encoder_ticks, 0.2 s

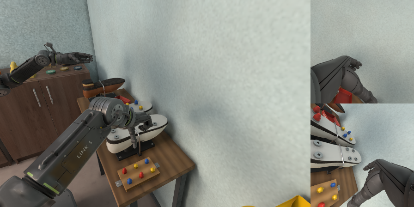R joints -2 66 6 120 58 -60 -5, 483 -366 189, 23 -17 -96, 87 47 12, 61, tips 13 -11 103, 13 89 104, 5 36 63, -8 34 56, -18 33 50. L joints -4 38 4 134 38 -37 96, 497 201 301, 51 -85 -9, -86 -52 2, 81, tips 13 10 103, 18 -89 104, 3 -89 105, -11 -90 102, -24 -88 86. Torso joints 752. Base. Camera 238 -736 592, 53 66 -53, 79 -61 3
2021,2794,2115,3417,2708,1369,1994,61,13,-11,103,13,89,104,5,36,63,-8,34,56,-18,33,50,2002,2483,2097,3574,2480,1625,3135,81,13,10,103,18,-89,104,3,-89,105,-11,-90,102,-24,-88,86,752,0,0,2048

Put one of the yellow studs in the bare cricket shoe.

2055,2815,2075,3367,2846,1322,2007,60,13,-10,103,14,89,104,6,37,63,-8,34,56,-18,33,50,2003,2484,2097,3575,2481,1625,3136,81,13,10,103,18,-89,104,3,-89,105,-11,-90,102,-24,-88,86,751,0,0,2048
